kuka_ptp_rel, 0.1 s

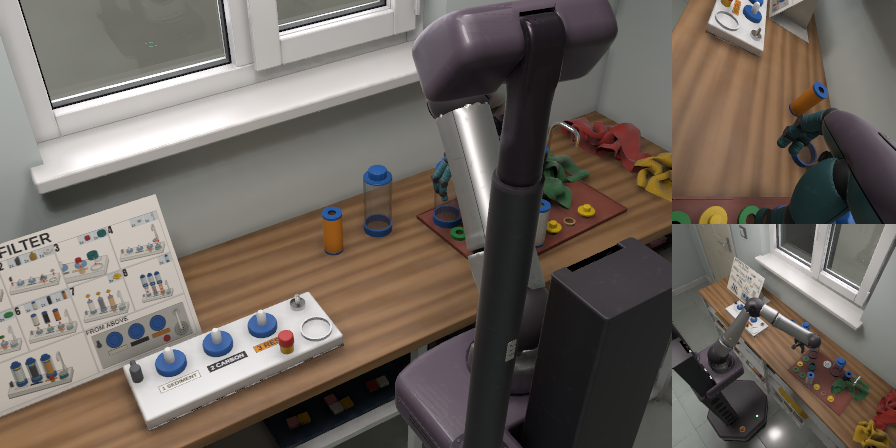R joints 13 46 -43 81 61 91 -136, 488 -227 972, 0 0 -100, 37 93 0, 65, tips 15 7 124, 24 86 126, 6 87 125, -10 40 66, -22 39 59. Torso joints 667. Base. Camera -507 595 1868, 70 -37 -61, -49 -87 -4

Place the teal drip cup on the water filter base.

PTP_REL {A1 3.02, A2 2.61, A3 0.40, A4 -4.86, A5 0.86, A6 1.73, A7 1.21}
GRIP(65.1)
